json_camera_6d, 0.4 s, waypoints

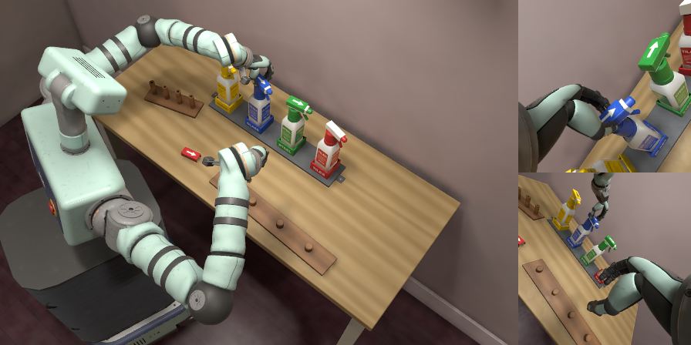R -12 -4 1273, -1 52 85, 49 -74 46, 41, tips 12 12 105, 20 66 106, 6 66 106. L 5 -275 1523, 2 51 86, -80 52 -30, 21, tips 14 -24 104, 22 -57 105, 7 -57 104. Base. Camera 1385, 0 -52 -85
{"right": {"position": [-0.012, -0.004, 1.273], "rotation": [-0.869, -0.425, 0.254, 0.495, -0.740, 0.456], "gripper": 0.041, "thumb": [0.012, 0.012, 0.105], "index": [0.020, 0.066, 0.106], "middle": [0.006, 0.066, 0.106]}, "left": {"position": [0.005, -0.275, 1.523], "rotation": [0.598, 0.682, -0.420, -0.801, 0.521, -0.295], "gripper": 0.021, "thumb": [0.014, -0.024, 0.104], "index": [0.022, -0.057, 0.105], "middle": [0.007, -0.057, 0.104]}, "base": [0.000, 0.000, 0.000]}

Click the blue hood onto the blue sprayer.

{"right": {"position": [-0.055, -0.020, 1.346], "rotation": [-0.870, -0.424, 0.252, 0.493, -0.741, 0.455], "gripper": 0.047, "thumb": [0.012, 0.010, 0.105], "index": [0.020, 0.069, 0.106], "middle": [0.006, 0.069, 0.105]}, "left": {"position": [0.005, -0.277, 1.522], "rotation": [0.596, 0.684, -0.421, -0.803, 0.519, -0.294], "gripper": 0.025, "thumb": [0.014, -0.021, 0.104], "index": [0.022, -0.060, 0.105], "middle": [0.009, -0.060, 0.105]}, "base": [0.000, 0.000, 0.000]}
